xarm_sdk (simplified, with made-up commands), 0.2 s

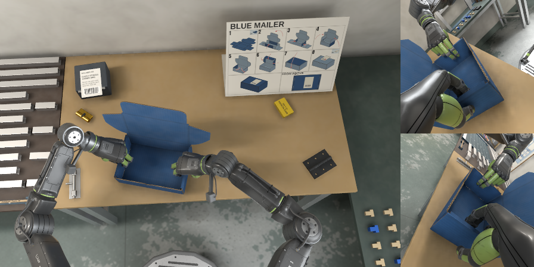R 485 -11 53, 6 7 -100, 11 99 8, 32, tips 15 23 124, 23 70 125, 7 71 125, -10 40 65, -22 39 60. L 505 221 56, -1 -11 -99, 9 99 -11, 4, tips 15 -38 122, 22 -56 123, 6 -56 123, -10 -42 58, -22 -41 52. Base. Camera 176 -85 1290, 35 3 -94, 8 -100 0
right.set_servo_cartesian([484.7, -11.0, 53.3, 175.5, 2.9, 173.4])
right.set_gripper_position(288)
right.move_thumb(14.7, 22.9, 124.0)
right.move_index(23.3, 70.0, 125.1)
right.move_middle(6.7, 70.8, 124.8)
right.move_ring(-10.1, 40.0, 64.6)
right.move_little(-21.7, 39.3, 59.6)
left.set_servo_cartesian([504.9, 221.2, 56.5, -173.7, 0.0, 174.8])
left.set_gripper_position(33)
left.move_thumb(14.6, -37.5, 122.5)
left.move_index(22.2, -56.1, 123.0)
left.move_middle(6.1, -56.5, 122.6)
left.move_ring(-9.8, -41.5, 57.6)
left.move_little(-21.5, -40.9, 52.4)
base.move(0.0, 0.0, 0.0)

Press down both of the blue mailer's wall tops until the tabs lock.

right.set_servo_cartesian([481.9, -11.2, 30.1, 177.8, -0.2, 174.0])
right.set_gripper_position(290)
right.move_thumb(14.8, 22.6, 123.9)
right.move_ring(-10.9, 44.8, 77.2)
right.move_little(-21.4, 39.3, 58.9)
left.set_servo_cartesian([506.0, 217.4, 58.7, -164.0, -0.3, 174.3])
left.set_gripper_position(0)
left.move_thumb(19.4, -68.4, 106.0)
left.move_index(21.4, -48.3, 120.0)
left.move_middle(5.1, -49.5, 119.1)
left.move_ring(-9.8, -42.3, 56.1)
left.move_little(-21.4, -41.6, 51.7)
base.move(0.0, -0.1, 0.0)
